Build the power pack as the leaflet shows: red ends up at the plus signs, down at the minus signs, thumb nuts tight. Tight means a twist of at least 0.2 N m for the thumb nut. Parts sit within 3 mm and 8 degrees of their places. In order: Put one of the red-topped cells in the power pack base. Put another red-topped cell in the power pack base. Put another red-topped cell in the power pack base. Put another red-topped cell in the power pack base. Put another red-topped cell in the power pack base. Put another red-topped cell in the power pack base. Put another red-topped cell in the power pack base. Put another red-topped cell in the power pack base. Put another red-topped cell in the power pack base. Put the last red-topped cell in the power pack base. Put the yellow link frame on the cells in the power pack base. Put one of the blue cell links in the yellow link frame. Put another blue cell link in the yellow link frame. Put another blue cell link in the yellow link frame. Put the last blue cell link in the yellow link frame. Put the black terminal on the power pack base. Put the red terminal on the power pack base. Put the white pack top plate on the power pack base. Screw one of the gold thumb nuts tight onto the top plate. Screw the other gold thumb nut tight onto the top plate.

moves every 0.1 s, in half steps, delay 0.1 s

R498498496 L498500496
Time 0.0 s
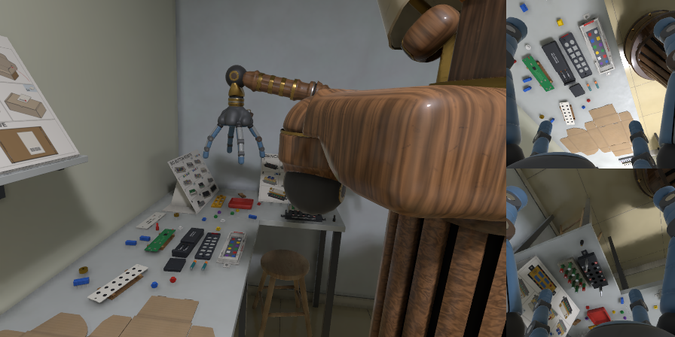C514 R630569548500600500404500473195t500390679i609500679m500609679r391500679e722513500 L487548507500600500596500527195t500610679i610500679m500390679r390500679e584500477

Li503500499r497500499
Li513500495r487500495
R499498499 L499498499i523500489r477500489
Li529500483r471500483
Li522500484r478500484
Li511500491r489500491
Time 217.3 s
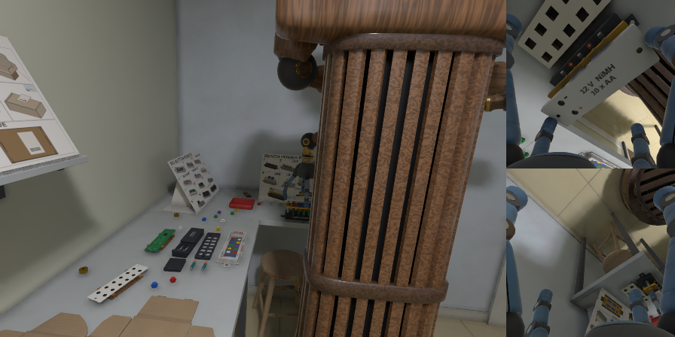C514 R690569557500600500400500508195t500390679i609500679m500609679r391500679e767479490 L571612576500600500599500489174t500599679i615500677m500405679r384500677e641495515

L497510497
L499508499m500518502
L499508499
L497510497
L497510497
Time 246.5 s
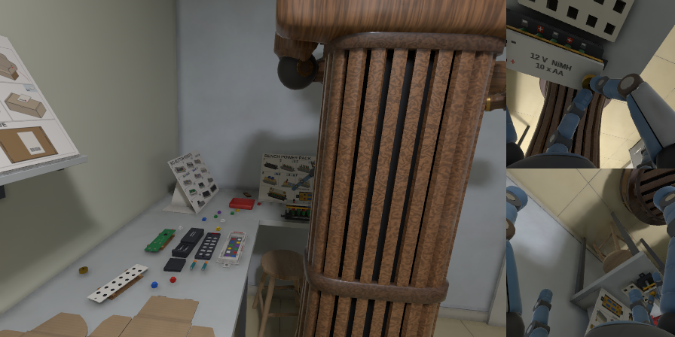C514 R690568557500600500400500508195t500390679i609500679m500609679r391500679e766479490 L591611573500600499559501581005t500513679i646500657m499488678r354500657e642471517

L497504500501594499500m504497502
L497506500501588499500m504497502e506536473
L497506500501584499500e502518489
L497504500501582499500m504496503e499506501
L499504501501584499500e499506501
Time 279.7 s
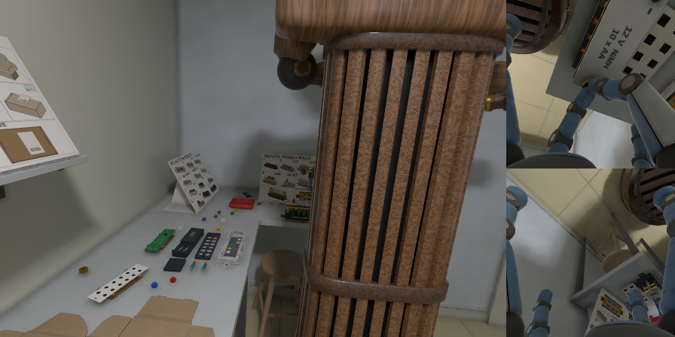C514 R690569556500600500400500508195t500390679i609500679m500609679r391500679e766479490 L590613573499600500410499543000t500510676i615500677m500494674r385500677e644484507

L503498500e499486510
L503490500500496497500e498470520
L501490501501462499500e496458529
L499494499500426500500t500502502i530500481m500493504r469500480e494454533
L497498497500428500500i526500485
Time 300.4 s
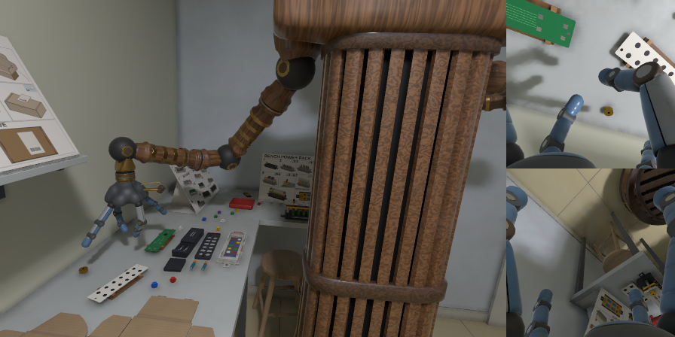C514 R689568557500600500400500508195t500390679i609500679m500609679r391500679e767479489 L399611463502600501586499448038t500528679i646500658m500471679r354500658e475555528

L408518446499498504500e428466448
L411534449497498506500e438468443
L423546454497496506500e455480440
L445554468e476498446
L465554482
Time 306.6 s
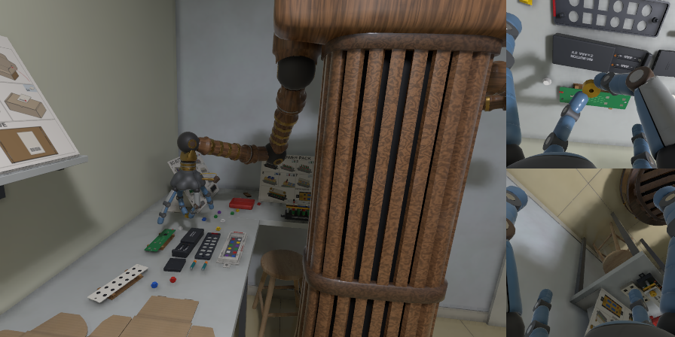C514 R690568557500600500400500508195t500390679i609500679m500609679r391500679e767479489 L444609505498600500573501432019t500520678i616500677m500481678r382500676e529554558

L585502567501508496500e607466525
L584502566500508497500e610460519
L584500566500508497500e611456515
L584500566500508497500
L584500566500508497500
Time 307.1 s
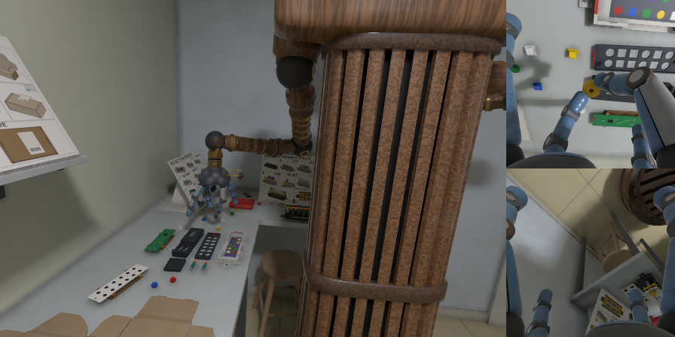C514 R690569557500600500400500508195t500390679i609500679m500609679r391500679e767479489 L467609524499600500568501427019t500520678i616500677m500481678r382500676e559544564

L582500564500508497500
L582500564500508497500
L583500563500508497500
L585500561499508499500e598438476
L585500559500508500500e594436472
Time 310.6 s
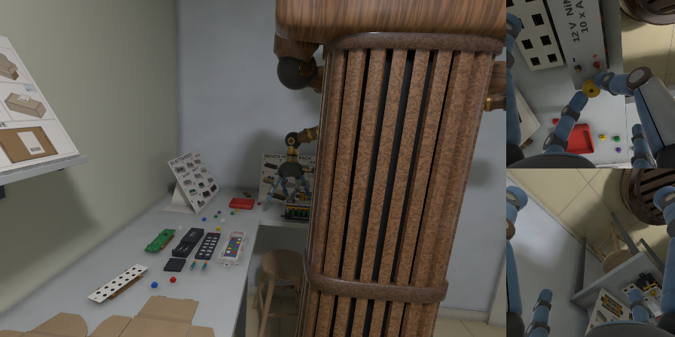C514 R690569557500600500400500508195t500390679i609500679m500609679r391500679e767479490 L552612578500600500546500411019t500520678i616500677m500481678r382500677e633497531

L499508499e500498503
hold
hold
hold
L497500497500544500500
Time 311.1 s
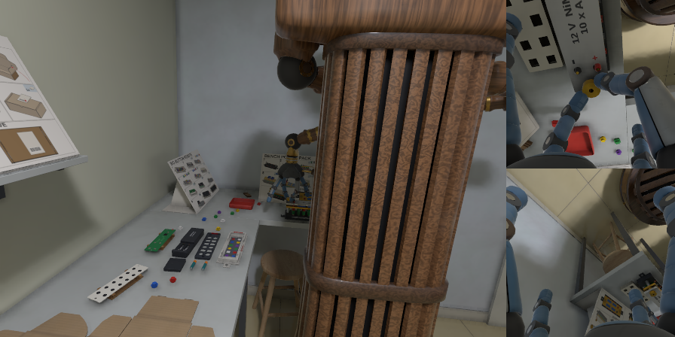C514 R690569557500600500400500508195t500390679i609500679m500609679r391500679e767479490 L552613578500600500546500411019t500520678i616500677m500481677r382500677e633497532

L497500497500588500500
L497500497501604499500e501570449
L496502499501604499500
L496502499500604500500
L496500499500598500500e487568452
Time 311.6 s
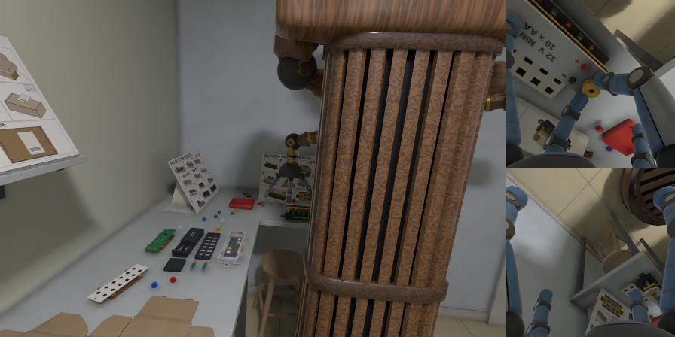C514 R690569556500600500400500508195t500390679i609500679m500609679r391500679e767479490 L552614578500600500476500403019t500520678i616500677m500481677r382500677e633512521

L496500499501560499500
L496500499501520499500
hold
hold
Lt500497499m500505498
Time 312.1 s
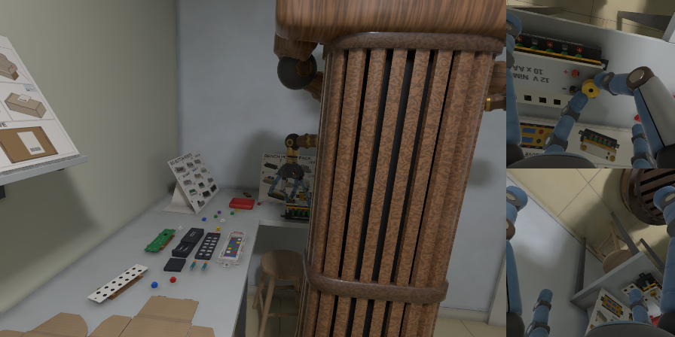C514 R690569557500600500400500508195t500390679i609500679m500609679r391500679e766479490 L552614578500600500435500424019t500520678i616500677m500481677r382500677e631522515

Lt500499500m499500500
Lt500501500m500499500
Lt500502500m500499500
Lm500499499
hold
L500496497m500499500
L500490497
L500480497i502500499r498500499
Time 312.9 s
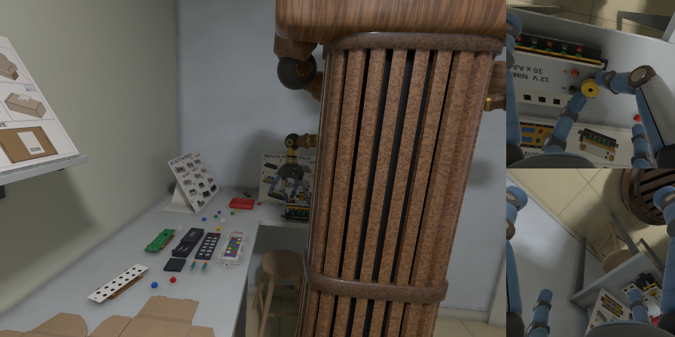C514 R690569557500600500400500508195t500390679i609500679m500609679r391500679e766479490 L552613578500600500435500424024t500522678i616500677m500478678r382500677e631521515

L499472499500494500500t500501500i516500491m500498501r486500492
L499480499500456500500t500502500i517500491r480500487
L499492499500416500500i517500490m500498501r480500486e515432543
L499500499500400500500i516500489r486500489
L497500500500398500500t500498500i513500489m500502500r490500492
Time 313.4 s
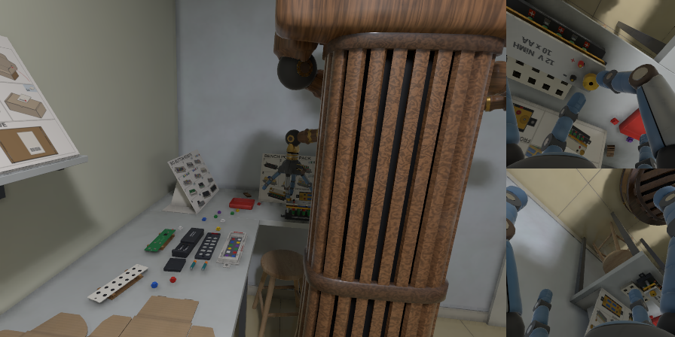C514 R690569556500600500400500508195t500390679i609500679m500609679r391500679e766479490 L552609578500600500472500404028t500524678i635500667m500476679r361500663e633513519

L497498497500396500500t500492500m500508500e502428548
L497498497500396500500t500489500m500511500
L499498499500398500500t500498499i501500500m500504498r501500501
L499500499500398500500t500499500i501500500m500502499r501500500e489432547
L499500499500396500500m500501500
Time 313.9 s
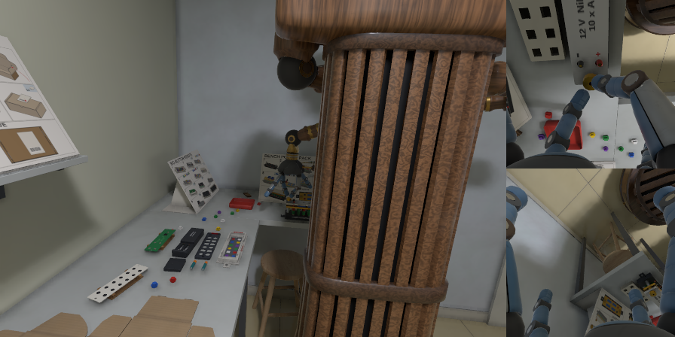C514 R690569556500600500400500508195t500390679i609500679m500609679r391500679e767479490 L552609578500600500565500424012t500517678i646500657m500485678r354500658e634494532

L499498499500398500500t500496499i498500502m500505499r501500501
L497498497500398500500t500499500i499500500m500501500r499500499e481434545
L497498497500396500500m499500500r499500500
L499498499500398500500t500498499i500499500m500504498r502500502
L500498497500398500500t500499501i504500496m500499501r499500500
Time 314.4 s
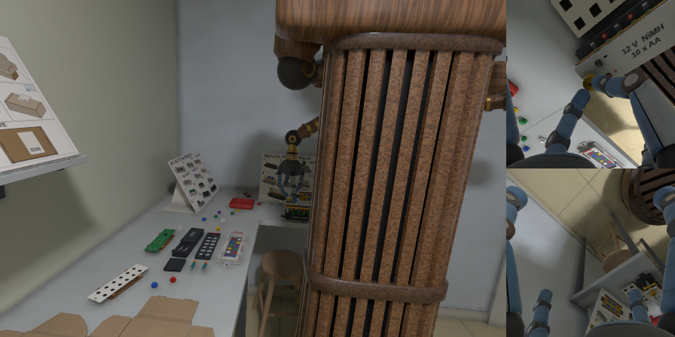C514 R690569557500600500400500508195t500390679i609500679m500609679r391500679e767479490 L552609578500600500599500513009t500515678i641500662m500486678r354500657e628476545

L500498497500398500500t500498499i504500496m500503499r501500501e461442546
L497498497500398500500t500496498i500501500m500506497r506500505
L496498499500396500500t500499500i504500496m500499500r500500499
L499498499500398500500t500498499i504500497m500502499r501500500e450446546
L499500499500402500500t500496498i500499500m500505497r505500504
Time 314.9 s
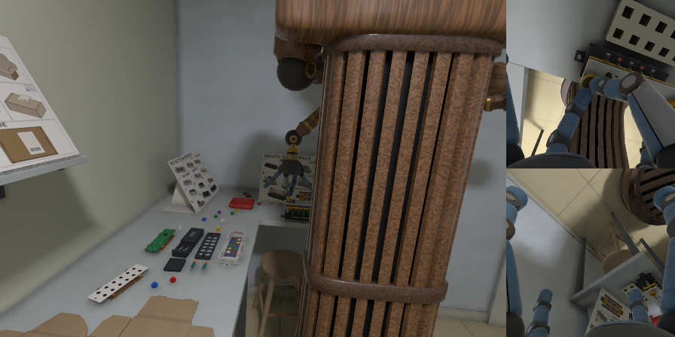C514 R690569557500600500400500508195t500390679i609500679m500609679r391500679e767479490 L552609578500600500544500590003t500512677i641500662m500490676r358500660e618461557

L499500499500404500500t500495497i495500504m500508496r507500505e452458537
L497500497499406499500i492500507r508500506e473478521
L499498499499408499500t500504503i501500499m500494504r494500496e490492507
L500498497500408500500t500503502i508500493m500496502e500496500
L500500497500406500500t500501501i506500495m500499501r498500499e500500500
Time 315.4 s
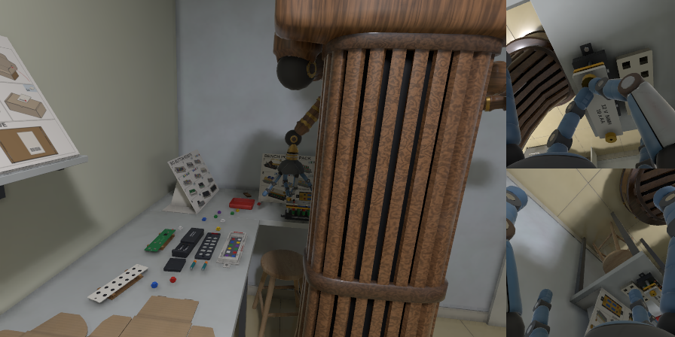C514 R690569557500600500400500508195t500390679i609500679m500609679r391500679e767479489 L552609578500600500456500590001t500511677i637500665m500491677r359500662e608453565

L498500496500424500500t500501501i505500496m500498502r497500497e500502500
L497500497500462500500i505500496
hold
Li504500497m500499500r496500496
Li503500497
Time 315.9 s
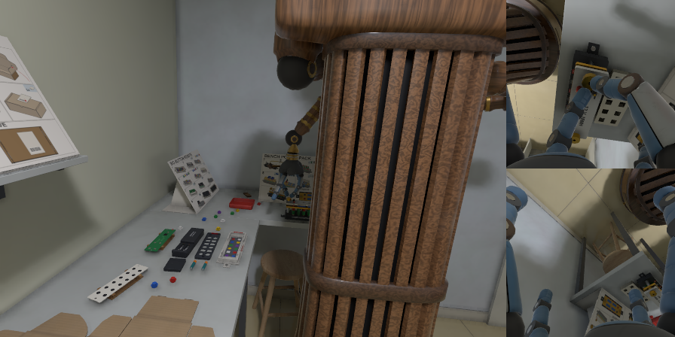C514 R690569557500600500400500508195t500390679i609500679m500609679r391500679e767479490 L552609578500600500421500562005t500513679i643500660m500488679r357500660e608452565

L497502497
L497508497r497500497e511520494
L497512497500516500500e536540476
L499506499500548500500e548550463
L499504499500572500500r497500497
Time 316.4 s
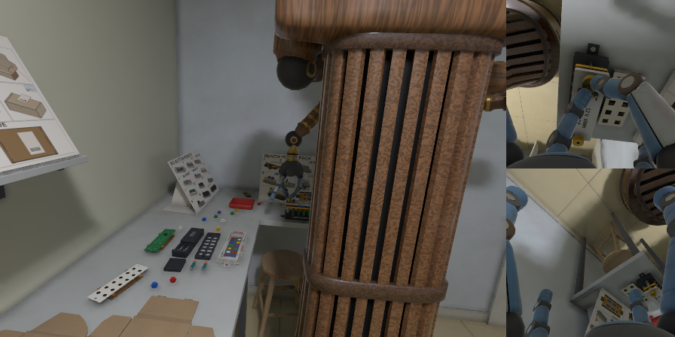C514 R690569556500600500400500508195t500390679i609500679m500609679r391500679e767479489 L552611578500600500428500570005t500513679i646500657m500488678r358500661e612457562

L496504499501588499500
L496504499501600499500m501497502
L496504499501606501500m502497502r497500497
L496504499501608501500m503496503
L496504499501610499500m504496503r497500497
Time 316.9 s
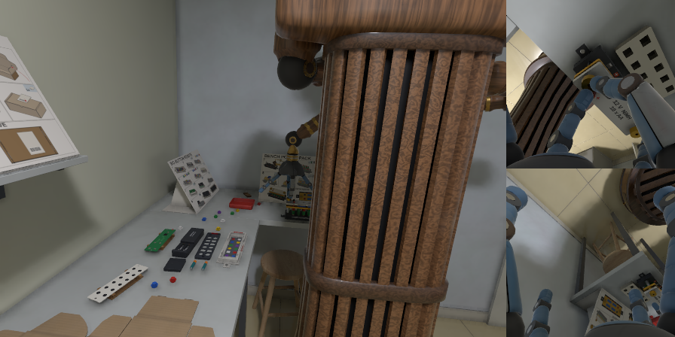C514 R690569556500600500400500508195t500390679i609500679m500609679r391500679e767479490 L552611578500600499509501600004t500513679i646500657m497489677r360500663e624471550

L496504499501610499500m505496503r497500497
L496504499501608499500m505495503r497500497
L496504502501608499500m506494503e521568451
L496504502503608500500m506494503
L497504500501610499500m506494503
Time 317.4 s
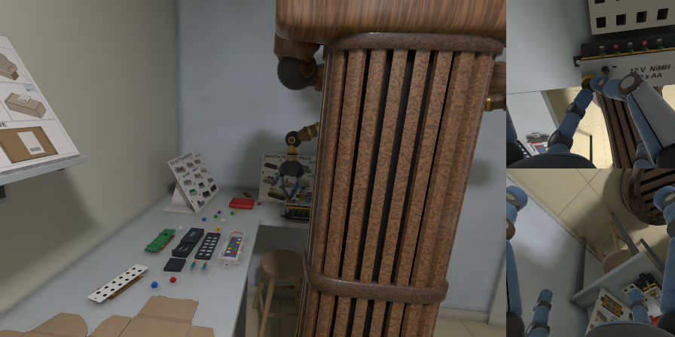C514 R690569556500600500400500508195t500390679i609500679m500609679r391500679e766479490 L552611578500600499590501543004t500513679i646500657m498489678r363500665e632489537

L497504500501610499500m506493504
L497504500501608499500m506493504r494500495e502570450
L497504500501608499500m506492504
L499506501501608499500m506492504
L499506501501610499500r495500496
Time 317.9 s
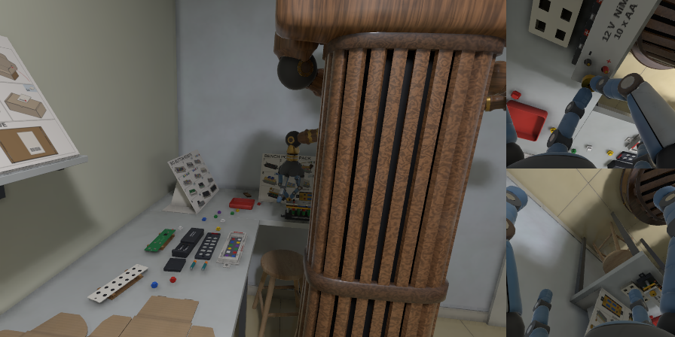C514 R690569556500600500400500508195t500390679i609500679m500609679r391500679e766479490 L552611578499600500584501445004t500513679i646500657m500489678r361500664e634509522

L500504500500610497500m505491504r495500496
L500504500500608497500r495500496e475576456
L500506500500608497500m505491504r496500496
L500506500500602497500m504491504e473560464
L501506499499592499500m504490504r497500497e476546473
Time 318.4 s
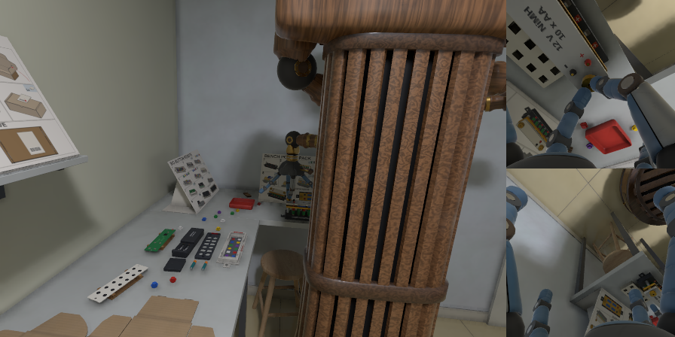C514 R690569556500600500400500508195t500390679i609500679m500609679r391500679e766479490 L552611578499600500497500400004t500513679i646500657m501489678r357500660e628530508

L501506499499588499500
L500504497500596497500m503490505r495500496
L499504499500604497500m503490505
L499506499500608497500m503490505r498500498e440574459
L500506497499610499500
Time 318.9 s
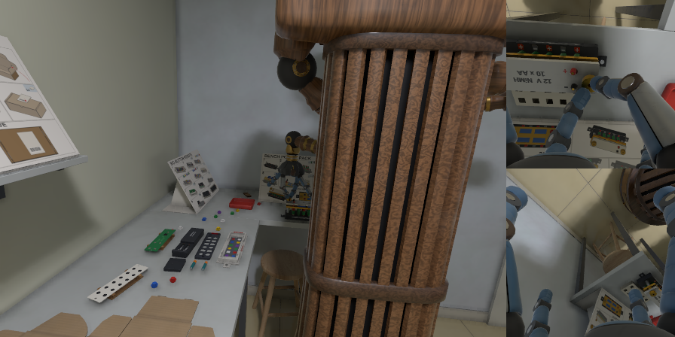C514 R690569556500600500400500508195t500390679i609500679m500609679r391500679e767479490 L552611578499600500419499441006t500513679i646500657m501487678r354500657e618547498

L500506497499608499500m502490505
L500506497499598499500
L499506499500560497500e455536484
hold
Lm502490505
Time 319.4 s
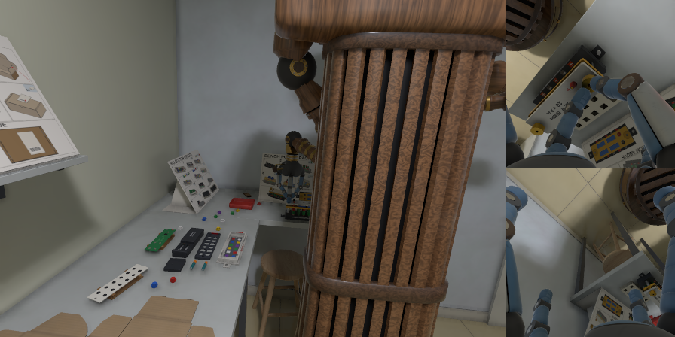C514 R690568556500600500400500508195t500390679i609500679m500609679r391500679e767479490 L552611578500600500401500515006t500513679i646500657m501487678r354500657e600564489

L500506497500500500500m501490505
hold
Lm501489506
L497504497
L499496499m501489506e513492507
L499492499500490500500e529480513
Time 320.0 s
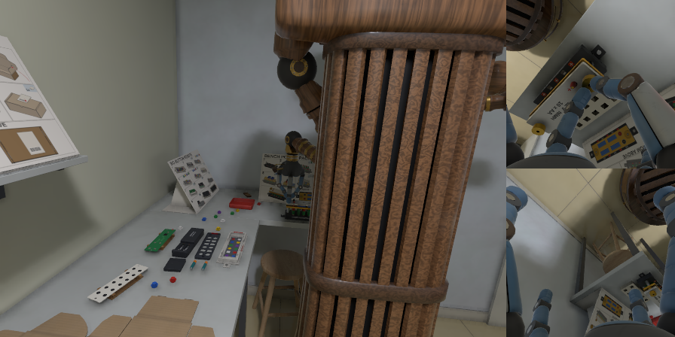C514 R690569556500600500400500508195t500390679i609500679m500609679r391500679e767479490 L552610578500600500401500515005t500513679i646500657m501488679r354500657e600564489

L500494497500450500500m500491504e553456522
L500496497500410500500m499505497
L499498499500394500500m498509495
L499498499500392500500e571420544
L499498499499392501500
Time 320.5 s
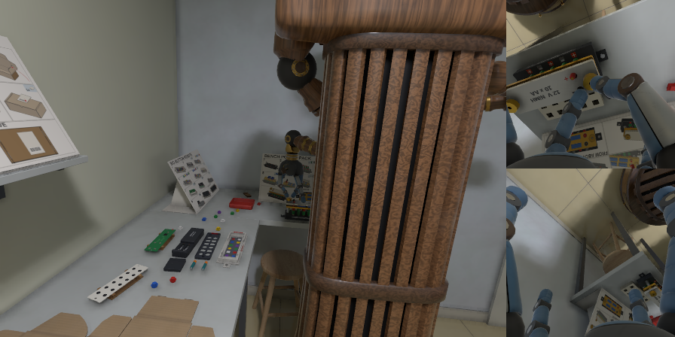C514 R690569556500600500400500508195t500390679i609500679m500609679r391500679e767479490 L552609578501600500409501459010t500513679i646500657m501483681r354500657e614552496

L499498499499392501500
L499500499500394503500e547418543
L497500497500394503500
L499498499500394500500
L499498499500392500500
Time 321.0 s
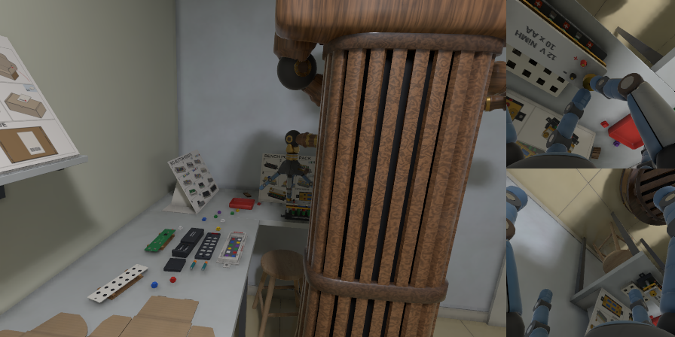C514 R690569557500600500400500508195t500390679i609500679m500609679r391500679e766479490 L552610578500600500488500401007t500513679i646500657m500487679r354500657e629529509

L499498499500392500500e523418549
L499498499499394501500
L497500497499394501500
L499500499501394501500e509422546
L499498499501392501500
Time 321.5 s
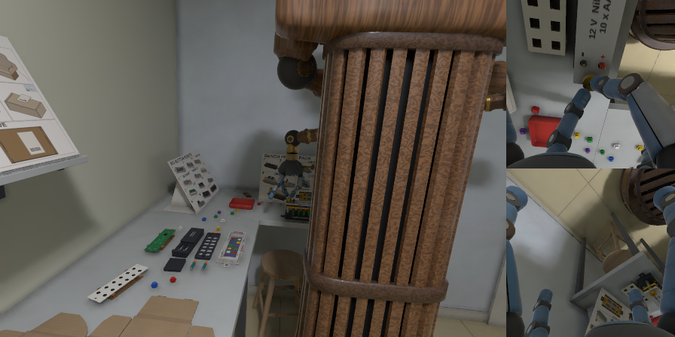C514 R690569557500600500400500508195t500390679i609500679m500609679r391500679e766479490 L552610578500600500579499438007t500513679i646500657m500487679r354500657e634508523

L499498499500392500500
L497498497500394500500
L497498497499394501500
L499498499500394500500
L500500497500394500500
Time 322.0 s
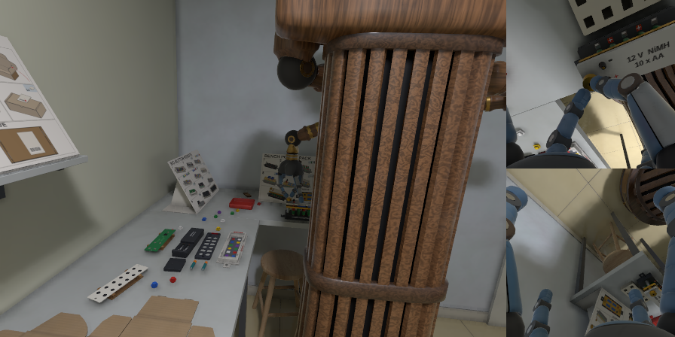C514 R690569557500600500400500508195t500390679i609500679m500609679r391500679e767479490 L552610578500600500593500536007t500513679i646500657m500487679r354500657e632488537

L500500497500392500500e475434548
L499498499500392500500
L497498500500394500500
L497498500500394500500
L497498497499394501500
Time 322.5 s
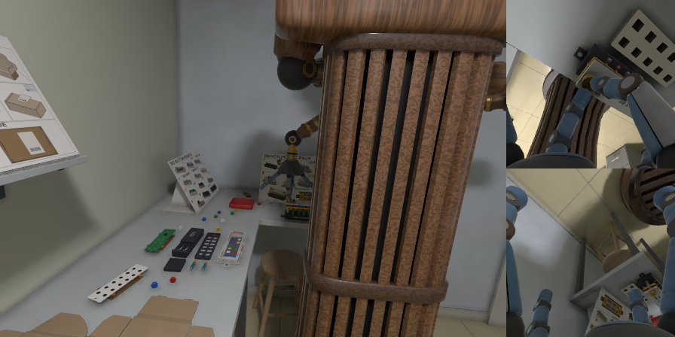C514 R690569557500600500400500508195t500390679i609500679m500609679r391500679e767479490 L552610578500600501518499598007t500513679i646500657m500487679r354500657e625471550

L498498496499394501500e454436547
L499500499500392500500
L499502499500402500500
L497508497499444499500e462474533
L499510499499494499500e484498515
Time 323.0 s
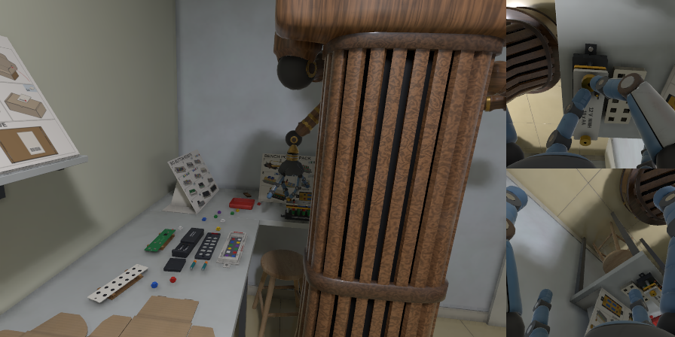C514 R690569557500600500400500508195t500390679i609500679m500609679r391500679e767479490 L552610578499600500432499574007t500513679i646500657m500487679r354500657e612456562

L497508497500550500500e521524486
L496506499501590501500
L496506499500608500500m501499501
L496506499500612500500
L496506499503610500500
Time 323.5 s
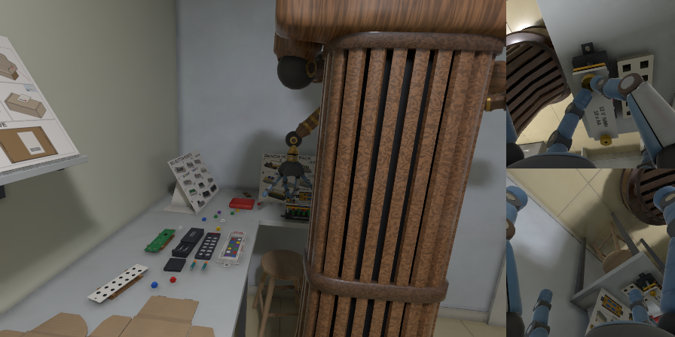C514 R690569556500600500400500508195t500390679i609500679m500609679r391500679e767479490 L552611578500600499466501594005t500513679i646500657m499488678r354500657e617463558

L497506500503610500500m503498502
L496506502503610500500
L496506502501610499500e530568452
L497508500501610499500
L499508501501612499500m504497502
